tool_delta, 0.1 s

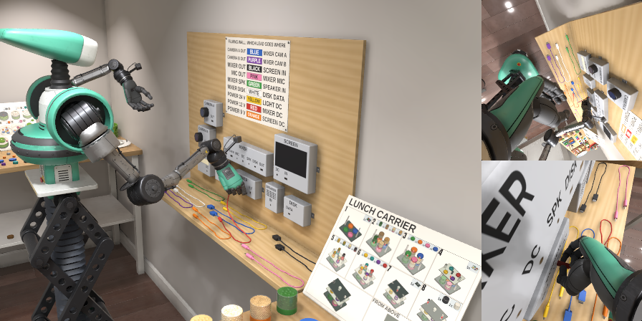R 2 630 1775, 23 76 61, 51 44 -74, 0, tips 14 37 105, 18 57 108, 6 45 63, -10 43 56, -22 42 50. L -381 328 2043, 77 21 -60, 5 -96 -27, 20, tips 15 -29 124, 21 -64 125, 4 -65 125, -12 -65 122, -28 -67 109. Base. Camera 737, 0 28 96, 100 -1 0

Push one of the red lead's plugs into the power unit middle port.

R501500502501501499500t507520487i505479484m500500500r500500500l500500500 L502499501500500500501t500500500i500500500m500500500r500500500l500500500 B500500500
